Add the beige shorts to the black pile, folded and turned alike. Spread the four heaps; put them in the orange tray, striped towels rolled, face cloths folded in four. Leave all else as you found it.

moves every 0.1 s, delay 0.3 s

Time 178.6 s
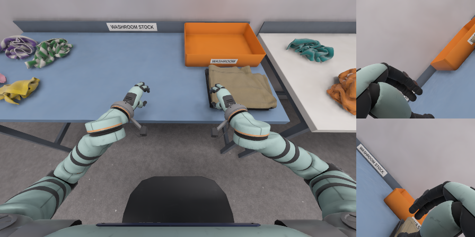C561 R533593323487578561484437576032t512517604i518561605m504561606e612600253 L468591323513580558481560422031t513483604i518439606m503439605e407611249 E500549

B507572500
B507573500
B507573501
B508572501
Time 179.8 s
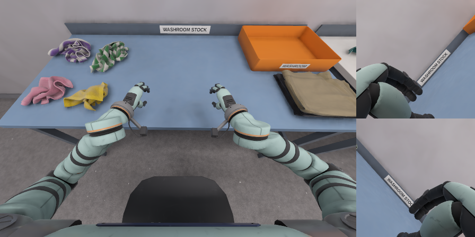C561 R533593323487578561483437576032t512517604i518561605m504561606e612600253 L468592323513580558481560422031t513483604i518439606m503439605e407611249 E500549

B506556501
B506552501
B505548500
B504545500
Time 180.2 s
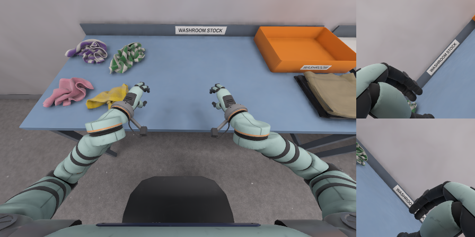C561 R534593323487578561483437576032t512517604i518561605m504561606e612600253 L468592323513580558481560422031t513483604i518439606m503439605e407611249 E500549

B504541500
B504537500
B503532500
B503528500
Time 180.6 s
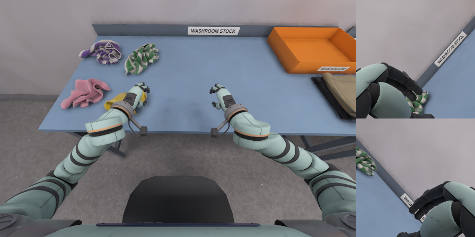C561 R534593323487578561483437576032t512517604i518561605m504561606e611600253 L468592323514580558481560422031t513483604i518439606m503439605e406611249 E500549

B502523500
B502518500
B501513500
B501508500
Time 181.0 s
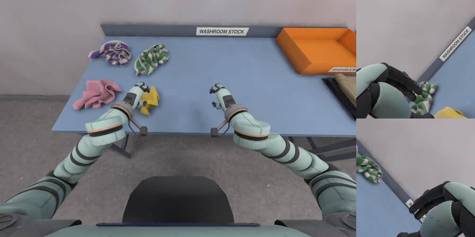C561 R534593323487578561483437576032t512517604i518561605m504561606e610600253 L468592323514580558481560422031t513483604i518439606m503439605e405611249 E500549

B501504500
hold
hold
hold
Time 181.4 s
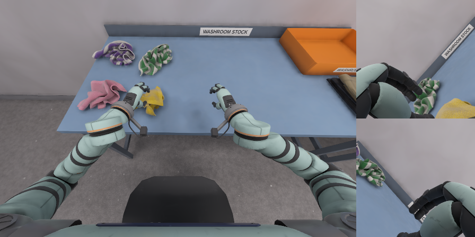C561 R534593323487578561483437576032t512517604i518561605m504561606e609600253 L468592323514580558481560422031t513483604i518439606m503439605e404611250 E500549

hold
hold
L500499500
L502502501499502503500
L505506504497506508500
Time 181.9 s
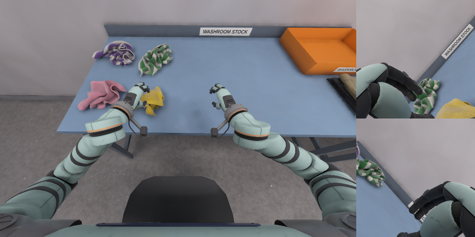C561 R533593323487578561483437576032t512517604i518561605m504561606e608600253 L468592323513580558481560422031t513483604i518439606m503439605e403611250 E500549

L507511508495510514500e496489518
L508515512493515520500e495485525
L506517515491519525500e493478531
L502517518490522528500e492471535
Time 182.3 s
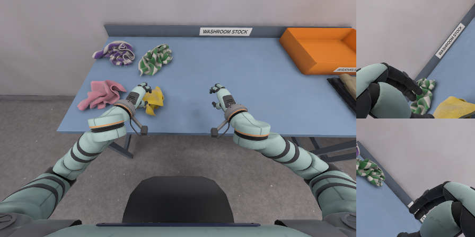C561 R533593323487578561483437576032t512517604i518561605m504561606e608600253 L469594324510583555471555422031t513483604i518439606m503439605e402610252 E500549

L496513520489525530500e491464538
L489506521488527529500e491457538
L482498521486528527500
L474493518484528523500
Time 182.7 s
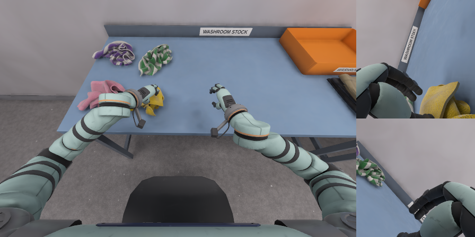C561 R533593323487578561484437576032t512517604i518561605m504561606e608600253 L471603332489590543432525431031t513483604i518439606m503439605e400601265 E500549

L467491512482527517500e488453519
L461491504480524510500e485456510
L456491496478520504500e483462501
L455491491478516497500e483468495
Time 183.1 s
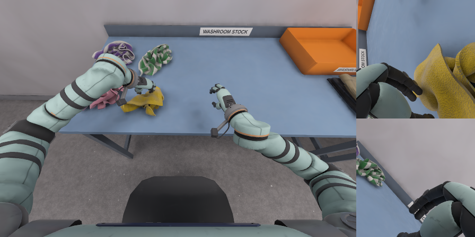C561 R533593323487578561484437576032t512517604i518561605m504561606e608600253 L460603340470590532408481467031t513483604i518439606m503439605e395581279 E500549

L457488489481513492500e484473492
L461484489485510488500e485477490
L466481490488508485500e487480490
L472479493492506485500e490482491
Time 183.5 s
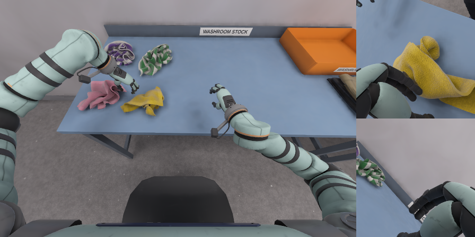C561 R533593323487578561483437576032t512517604i518561605m504561606e608600253 L442599338475596511403475502031t513483604i518439606m503439605e387563280 E500549

L478480495496504486500e492486491
L483482497499502488500e494490493
L488486498500501492500e497494497
L494492498500501496500e500498501
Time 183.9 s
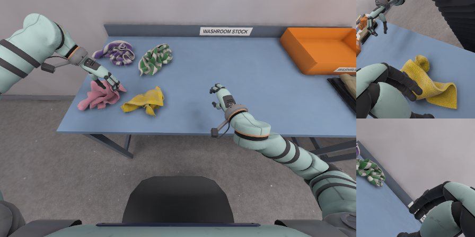C561 R534593323487578561483437576032t512517604i518561605m504561606e608600253 L428591334498600499401498516031t513483604i518439605m503439605e381554274 E500549

L498496499e501499501
hold
hold
hold
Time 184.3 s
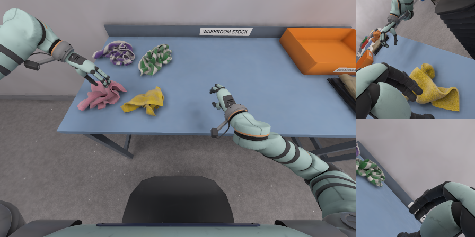C561 R534593323487578561483437576032t512517604i518561605m504561606e608600253 L424586334508600499402509518031t513483604i518439606m503439605e379550272 E500549

R498498499500499500500
R489496500501495500500e500495509
R474494500502487501500e502487520
R460492498502479501500e503476531
R451492495501474501500e503465539
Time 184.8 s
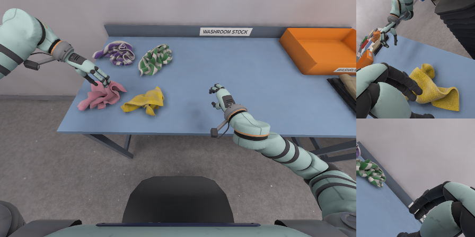C561 R532593323486578561482437576032t512517604i518561605m504561606e608600253 L424586334508600499402508518031t513483604i518439606m503439605e379550272 E500549

R450492491500470500500e503455542
R457494488499470498500e504447540
R468496489497472497500e503443534
R480496491496476497500e503443525
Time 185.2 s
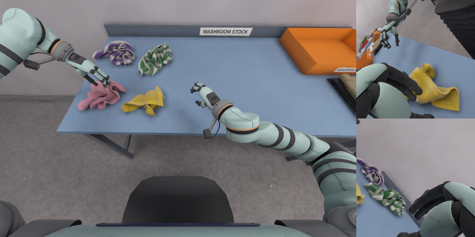C561 R513591322467576555459435565032t512517604i518561605m504561606e609591266 L424586334508600499402508518031t513483604i518439605m503439605e379550272 E500549

R490496494496482497500e502449518
R497495497496487498500e501459511
R500495498497492499500e501472506
R501496499498496499500e500485503
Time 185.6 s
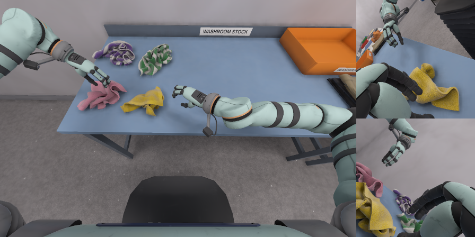C561 R500590317453580537435440546032t512517604i518561605m504561606e609568280 L424586334508600499402508518031t513483604i518439606m503439605e379550272 E500549

Re500495501
hold
hold
hold
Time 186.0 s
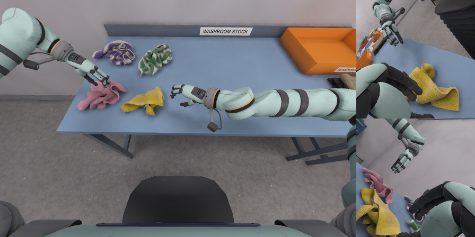C561 R499589316451582529429443542032t512517604i518561605m504561606e610556283 L424586334508600499402508518031t513483604i518439605m503439605e379550271 E500549

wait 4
R495507502501503501500t500503500i500497500m500497499 L504507497500495499500i500501500
R489516504502506502500t501508499i500496500 L507516495500491499500t501492499i500506499m500503499
R487518504502507503500t500501501i500500501m500498500 L507518495500490499500t500498500i500503500m500502500
R488517504502508503500t500504500i500499500m500499500 L508517495500490499500t500494499i500504499m500502499
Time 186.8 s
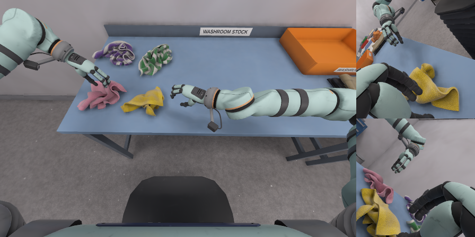C561 R499589317451582529429443542032t512517604i518561605m504561606e610556283 L424586334508600499402508518031t513483604i518439605m503439605e379550272 E500549

R488518503502508502500t501514496i500491498m500494499e483534499 L508517494500490499500t501485496i500510498m500506499
R488518503502508502500t500499500i500499500m500499500e482533498 L508517494500490499500t500498500i500502500m500501500
R487518503502507503500t500497500e482533495 L508518495500490499500t501493499i500505499m500503500
R488517504502507503500i500504501e482530494 L508517495500491499500t499509502i500494501m500498501
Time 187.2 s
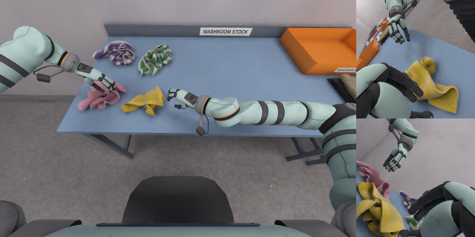C561 R494597319451580536436439547026t513521605i518559605m504559605e604571284 L427594332510600500401510503025t513479604i518443605m503441605e376553267 E500549

R491512504t500496501 L506513497500494499500
R495507503501501500500 L503510498
R496505503 L502508499
R496505504 L502507499
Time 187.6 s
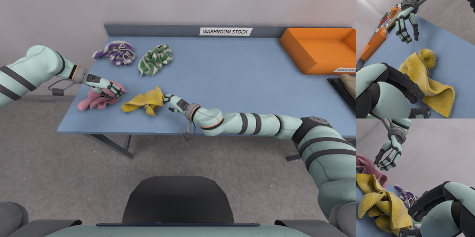C561 R488605322453577543444436552023t513522604i518558605m504558605e596585282 L431603330511599501401511488014t513472603i518447604m503444605e374556263 E500549

R496505503 L502508499
R497505503 L502508499
R497505503 L502508499
R496504504 L502508499
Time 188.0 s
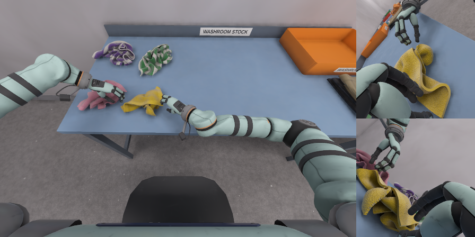C561 R486609324453577544444436552025t513521605i518558605m504558605e593588282 L431608330511599501402511486024t512479604i518443605m503442605e374559263 E500549

R496502503 L502505499
R496500503 L501503499
R496498503 L501503499
R497498503 L502503499
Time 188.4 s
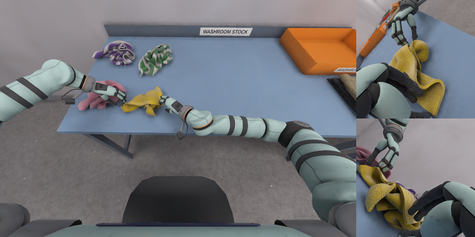C561 R484612326453577544444436552025t513521605i518558605m504558605e591590282 L432612330511599501402511487025t512479604i518442605m503442605e375562263 E500549

R497499503 L502503499
R496499503 L501502498
R496499504 L501502498
R497499503 L501502499
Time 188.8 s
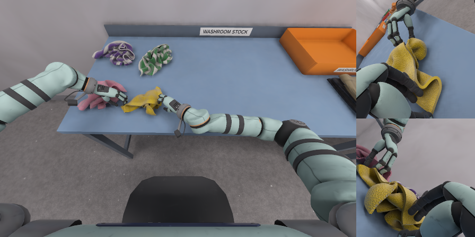C561 R482612327453577544444436552025t513521605i518558605m504558605e589590283 L432614330511599501402511487025t512479604i518442605m503442605e375563263 E500549

L501501500
R500498500
L501498499
hold
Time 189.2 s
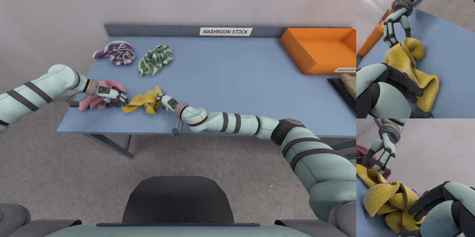C561 R480612329453577544444436552025t513521605i518558605m504558605e586590284 L432616330511599501402511487025t512479604i518442605m503442605e376564263 E500549

hold
L501499499
L501500499
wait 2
L501499499
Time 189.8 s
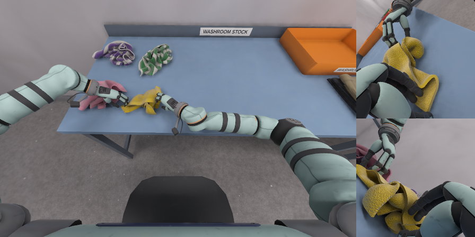C561 R479612330453577544444436552025t513521605i518558605m504558605e586590284 L433617330511599501402511487025t512479604i518442605m503442605e376564263 E500549

L501500499
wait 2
R500499500 L501500499
R499499501
hold
Lt501500501
